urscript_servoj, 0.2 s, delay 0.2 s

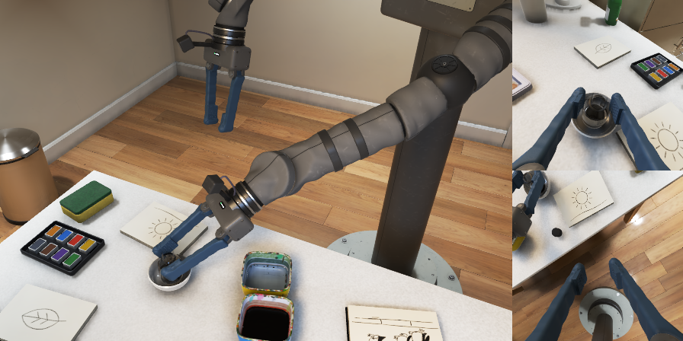R joints 95 32 -105 91 -119 76 -141, 632 -125 175, 27 10 -96, 4 -99 -10, 37. L joints 64 -1 -86 24 25 -16 -115, 867 44 54, 85 -20 -49, -23 -97 0, 39. Camera 1085 576 671, -49 -63 -60, -78 62 -1
servoj([1.6519, 0.5599, -1.8328, 1.5926, -2.0761, 1.3224, -2.4581]) # right
rq_move(179) # right
servoj([1.1201, -0.0098, -1.5086, 0.4247, 0.4320, -0.2880, -2.0100]) # left
rq_move(175) # left

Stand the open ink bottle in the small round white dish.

servoj([1.1188, -0.0337, -1.5204, 0.3747, 0.4449, -0.2594, -2.0283]) # left
rq_move(255) # left
